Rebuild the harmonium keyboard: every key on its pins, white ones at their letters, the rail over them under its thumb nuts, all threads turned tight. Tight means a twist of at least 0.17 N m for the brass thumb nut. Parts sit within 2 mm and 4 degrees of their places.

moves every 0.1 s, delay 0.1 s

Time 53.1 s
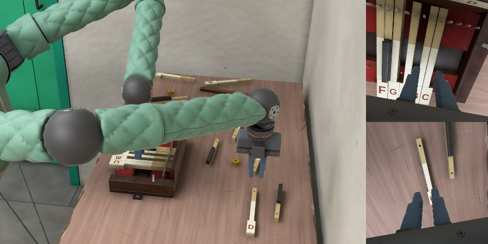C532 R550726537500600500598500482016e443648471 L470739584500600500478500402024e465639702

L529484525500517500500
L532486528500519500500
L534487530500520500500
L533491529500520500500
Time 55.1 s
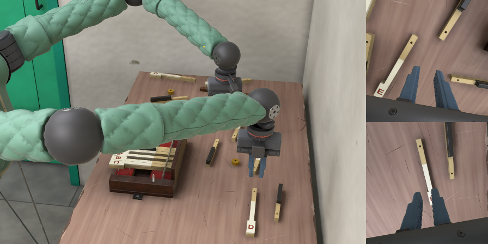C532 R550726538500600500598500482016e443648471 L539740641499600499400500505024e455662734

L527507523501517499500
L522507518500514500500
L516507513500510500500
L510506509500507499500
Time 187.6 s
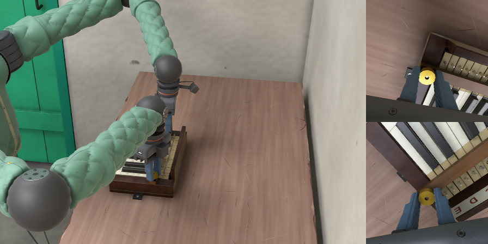C532 R480743559500600499580500560024e429666445 L490743624500600500464500407024e450665742

R498498500502559500500 L498498500500560500500
R499498501502559500500e502498502 L498498500500559500500e503505497
R499498501501559500500 L498498499500559500500
R499498501501558499500e502496504 L498498499500559500500e504505497
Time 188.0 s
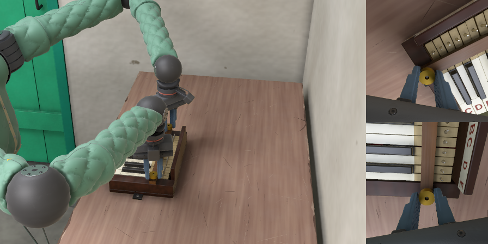C532 R480743559500600500600500490024e429664446 L490743624500600500411500455024e450667742

R499498501501558499500 L498498499500559500500
R499498500501558500500e502496504 L498498499500559500500e504505497
R500498500501559500500 L498498499500559500500
R500498500501559500500 L498498500500559500500e504505496
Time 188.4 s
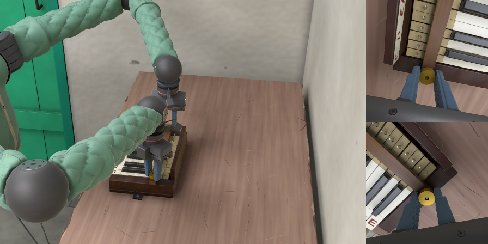C532 R480743559500600500552500415024e429661446 L490744624500600500410500544024e450669743

R500498500501559500500 L498498500500560500500
R500498500501560500500e502495504 L498498500500561500500e503503497
R500498500501559500500 L498498500500560500500
R500498500501559499500 L498498500500559500500
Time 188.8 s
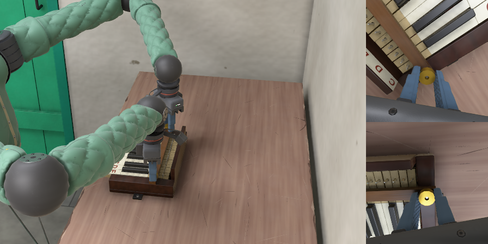C532 R480743559500600500482500402024e429658447 L490744624500600500463500593024e450670743

R500498500501560499500e502495504 L498498500500560500500e503506497
R500498499501559499500 L498498499500559500500
R500498499501559499500e501494503 L498498499500559500500
R500498499501558499500 L498498500500559500500
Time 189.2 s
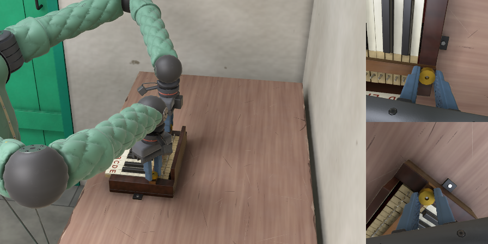C532 R480743559500600500415500447024e429654449 L490744624500600500543500590024e450671743

R500498499501541499500 L498498500500542500500e503503497
R499498499501518499500 L498498500500518500500
hold
L498498499500501500500
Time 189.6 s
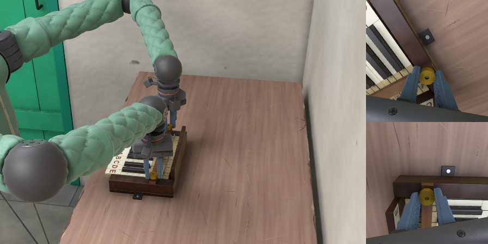C532 R480743559500600500400500492024e428653449 L490744624500600500580500561024e450672743

hold
R499498499500500499510 L498498500500500500510
R499498499500500499509
hold
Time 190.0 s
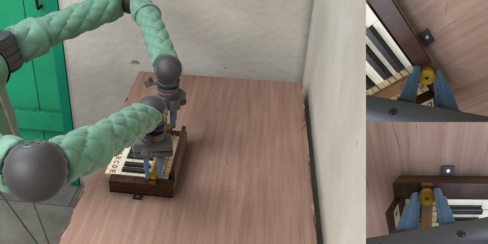C532 R480743559500600500400500492034e428653449 L490744624500600500580500560030e450672743

hold
R499499499500498500500 L499498499500499500500
R500499499500481500500 L499498499500482500500
R499498499500459500500e503509500 L499498499500459500500e503500496
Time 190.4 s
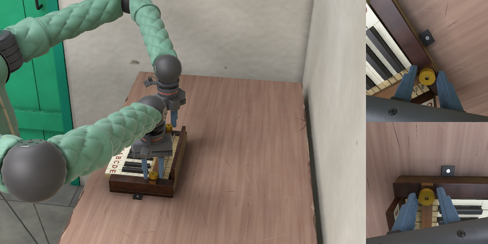C532 R480743559500600500401500489033e428653449 L490743625500600500578500562034e450672743

R499499500500446500500 L499499499500445500500
R499498500500442500500e504511500 L499498499500442500500e503498495
R499499500500440500500 L499499499500441500500
R499498499500441499500e503511499 L499498499500442500500e503498495
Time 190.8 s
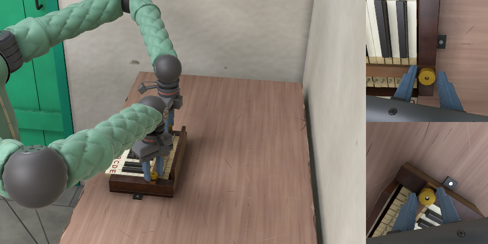C532 R480743559500600500435500424033e429657448 L490743625500600500514500599034e450670743

R498499499500441499500 L499498499500441500500
R499498499500441499500e503510500 L499498499500440500500e503497496
R499499499500442500500 L499499500500441500500
R499499499500440500500 L499498500501440500500
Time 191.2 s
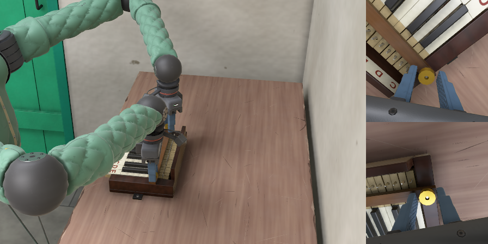C532 R480743559500600500514500401033e429660447 L490743624500600499436500576034e450669743

R499499499500442499500e503511500 L499499500501442500500e504499495
R499499499500442499500 L499499499500442500500
R499498499499441499500 L499498499500441499500e503497496
R498499500499440500500 L498498499500440500500
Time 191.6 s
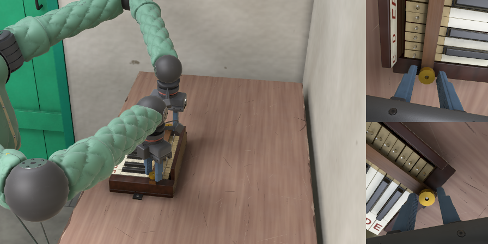C532 R480743559500600500582500443033e429663446 L490744625500600500400500505034e450668743

R499498500500440500500e503508502 L499498499500441500500e504496494
R499500499500441500500 L499499500500441500500
R499499499500441500500 L499498499500441499500e503496495
R499499500500441500500 L498498499500441500500
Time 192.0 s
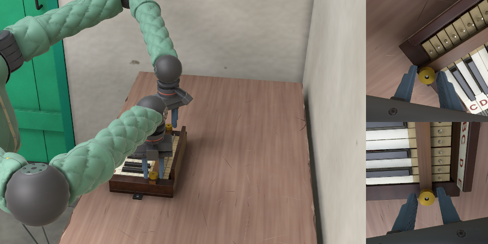C532 R480743559500600500597500523033e429666445 L490743625500600500430500429034e450666742

R499498500500441499500e503507502 L499498499500441500500
R499499499500442499500 L499498500500442500500e503496495
R499499499499442500500 L499498499500442500500
R499499499499442500500 L499498499500442500500
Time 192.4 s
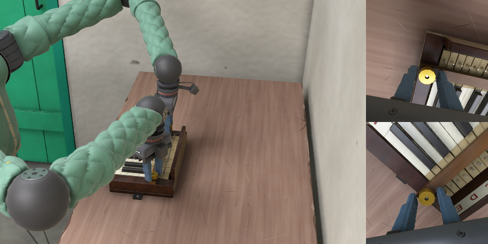C532 R480743559501600500548499588033e429668445 L490743625500600500506500400034e450664742

R499499500500442500500e503508501 L499499499501442500500e504498495
R499498500500440500500 L499499500501440500500
R498498499500441500500 L499498499500441500500e503497496
R498499499500442499500 L499498499500442500500
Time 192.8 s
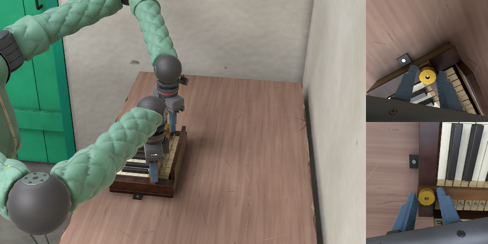C532 R480743559500600500467500595033e429670444 L490743625500600500578500437034e450663742

R499499499500460499500 L499498499500460500500
Re503503503 L499499499500482500500
R499498500500496500500
R499498500500500500483 L499498500500500500482
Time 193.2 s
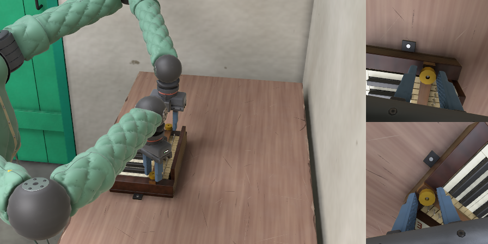C532 R480743559501600500429500570033e429671444 L490743624500600500598500479034e450662741

hold
hold
hold
R499499499500501500500 L498499499501502500500
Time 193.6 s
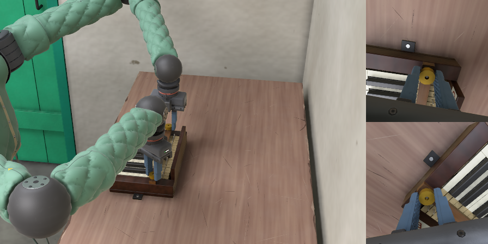C532 R480743559500600500429500570024e429671444 L490743625500600500598500479024e450662742

R499499499500517500500 L498499499500518500500e504500495
R499499499500537500490 L498499499500540500500
R499499499500550500500e502499502 L498499499500554500500
R499499500500552500500 L498499499500556500500
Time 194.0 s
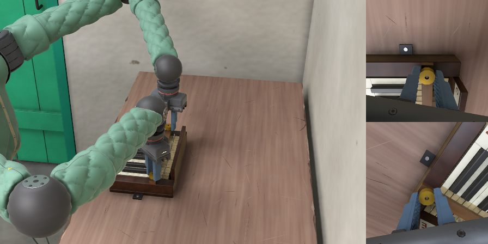C532 R480743559500600500455500590024e429670444 L490743625500600500584500446024e450663741

R499499500501553500500e502497503 L498499499500558500500e504506497
R499499500501554500500 L497498499500559500500
R499498500501554500500 L497498499500558500500e504505497
R499498500501553500500 L497498499500558500500
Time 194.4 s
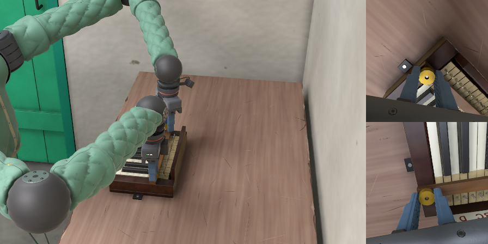C532 R480743559500600499528500596024e429668445 L490743624500600500520500402024e450664742

R499498500501553500500e502498502 L497498499500558500500e504506497
R499498500501553500500 L497498499500558500500
R499498500501553500500 L497498500500558500500e503506498
R499498500501553500500e501499501 L497498500500557500500
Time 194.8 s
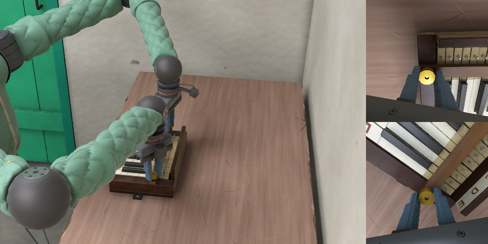C532 R480743559500600499587500550024e429666445 L490743624500600500443500418024e450666742

R499498500501552499500 L497498500500557500500
R499498500501553499500e502497502 L497498500500558500500e503506496
R499498500501544499500 L498498500500557500500
R499498500501536499500 L498498500500558500500e504505496
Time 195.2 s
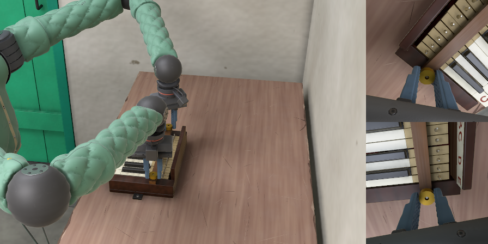C532 R480743559500600500598500479024e429663446 L490743624500600500401500484024e450668743

R499498500500529499500 L498498500500557500500
R499498500500529499500 L498498500500558500500e504506496
R499498500500528499500 L498498500500556500500
R499498500500527499500e502498503 L498498500500557500500e504504496
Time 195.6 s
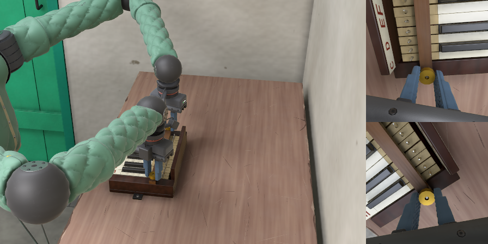C532 R480743559500600500580500440024e429663446 L490743624500600500420500561024e450669743

R499498500500527499500 L498498500500557500500
R499498500500528499500 L498498500500558500500
R499498500500529499500 L498498500500558500500e504505496
R499498500500528499500 L498498500500556500500
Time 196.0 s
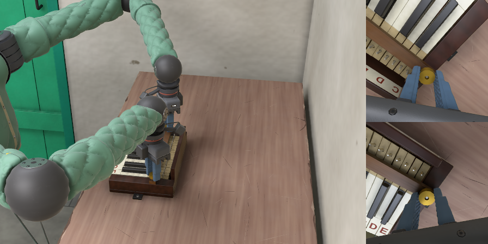C532 R480743559500600500551500414024e429661446 L490744624500600500488500599024e450671743

R499498500500528499500e502498502 L498498499500548500500
R500498500500528500500 L498498499500537500500
R500498500500528500500 L498498499500531500500e504503496
R500498500500528500500 L498498499500529500500
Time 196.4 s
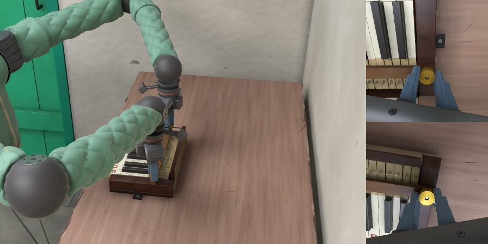C532 R480743559500600500513500401024e429660447 L490744624500600500548500588024e450672743

R500498500501528499500 L498498499500529500500
R500498500501528499500e502498503 L498498499500528500500e503502496
R499498500500527500500 L498498499500519500500
R499498500501528500500 L498498499500509500500
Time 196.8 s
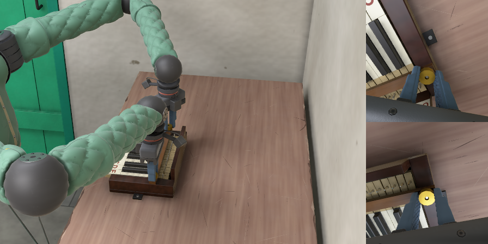C532 R480743559500600500473500404024e429658447 L490744625500600500578500563024e450672743

R500498500501528500500
R499498500501528500500
R499498500501527500500e502498503
R499498500501528499500
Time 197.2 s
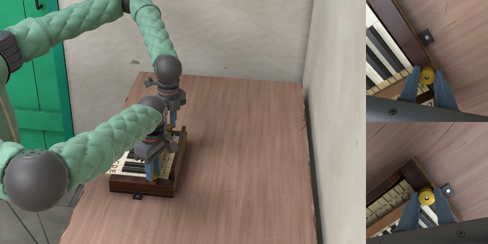C532 R480743559500600500439500421024e429656448 L490744625500600500580500560024e450672743

R499498500501528499500
R499498500501528500500
R499498499501528500500
R499498499501528500500e502498503
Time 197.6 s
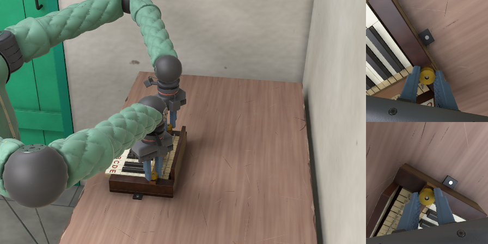C532 R480743559500600500412500452024e428655448 L490744625500600500580500560024e450672743

R499498499500528499500
R499498499500527499500
R499499499500492500500 L499498499
hold
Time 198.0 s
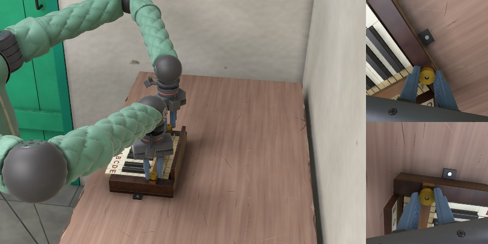C532 R480743559500600500401500484024e428654448 L490744625500600500580500560024e450671743

hold
hold
hold
R499499499500508500500
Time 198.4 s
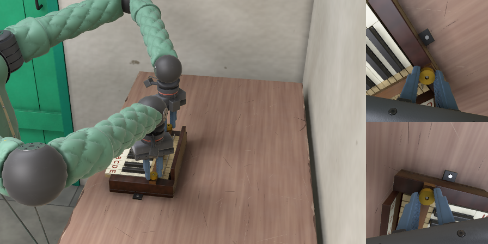C532 R480743559500600500405500468024e428654448 L490744625500600500580500560024e450672743

R499499499500516500500e503499504
R499499499500514500500
hold
hold
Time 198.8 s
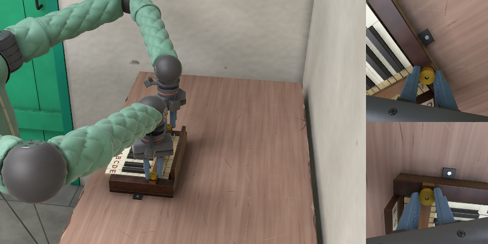C532 R480743559500600500402500482024e428653449 L490744625500600500580500560024e450672743

L499498499500500500510
hold
hold
hold
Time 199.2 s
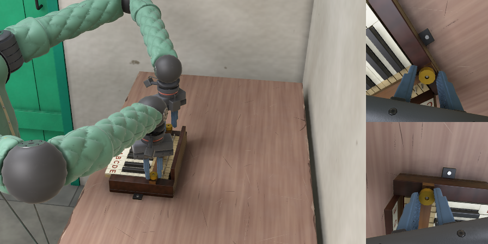C532 R480743559500600500402500482024e428653449 L490743624500600500580500560034e450672743

L498499500500499500500
L498499500500493500500
L498499499500485500500
L498499499500469500500
L499498499500455500500e503499496
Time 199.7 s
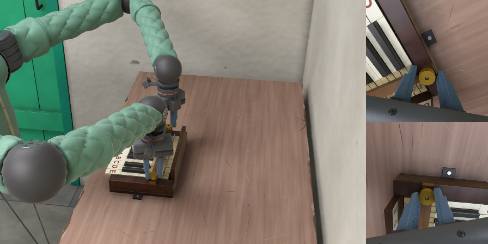C532 R480743559500600500402500482024e428653449 L490744625500600500565500576034e450672743

L499498499500448500500
L499498499500447500500e503497496
L499499499500446500500
L499498499500447500500
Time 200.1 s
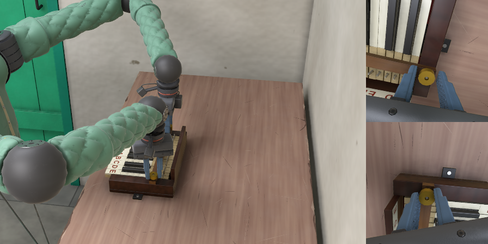C532 R480743559500600500402500482024e428653449 L490744625500600500496500600034e450670743

L499498499500446500500e503499496
L499498500501446500500
L499498499501446500500
L499499499500447500500e503499496
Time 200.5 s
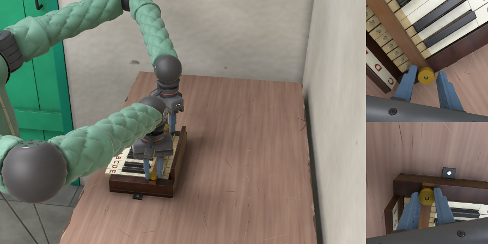C532 R480743559500600500402500482024e428653449 L490744625499600500428499570034e450669743

L499499499500446499500
L499498500500449499500
L498498500500468500500e503500496
L499498500500487500500
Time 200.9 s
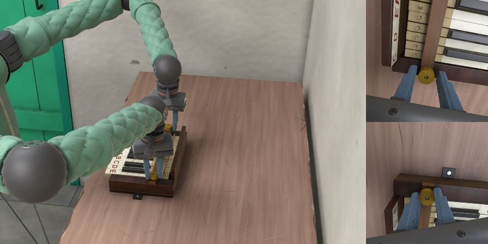C532 R480743559500600500402500482024e428653449 L490744625500600500401500511034e450668743

hold
L499499499500500500482
hold
hold
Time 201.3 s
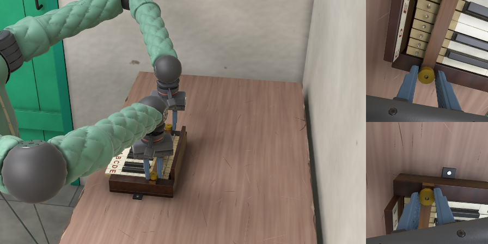C532 R480743559500600500402500482024e428653449 L490744625500600500400500509024e450668743

hold
L498498499500502500500
L498498499500511500500
L498498499500522500490
L497498499500528500500
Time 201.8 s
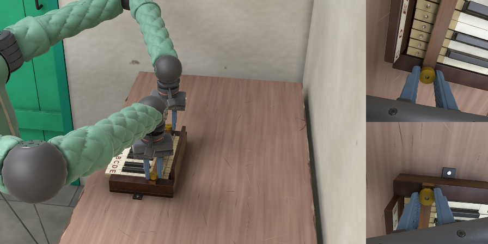C532 R480743559500600500402500483024e428653449 L490744625500600500402500519024e450669743

L497498499500528500500e504502495
L497498499500529500500
L497498499500529500500
L497498499500529500500
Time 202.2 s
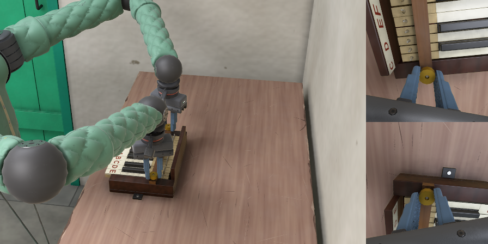C532 R480743559500600500402500483024e428653449 L490744625500600500417500555023e450669743

L497498499500528500500e503502497
L497498499500529500500
L497498499500529500500
L497498499500530500500
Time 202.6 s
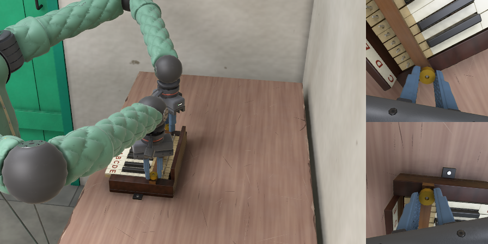C532 R480743559500600500402500483024e428653449 L490744625500600500444500583023e450670743

L497498499500529500500
L497498499500529500500e503501497
L497498499500529500500
L497498499500529500500
